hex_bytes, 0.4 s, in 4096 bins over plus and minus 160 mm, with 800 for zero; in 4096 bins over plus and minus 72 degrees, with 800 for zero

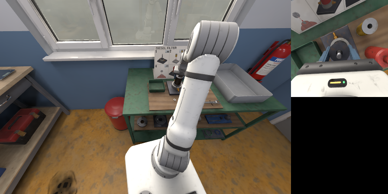R 279 511 648, 10 94 32, 96 0 -30, 56. Camera 640, 0 76 65, 100 0 0

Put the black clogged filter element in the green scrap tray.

83980174C80080080089C
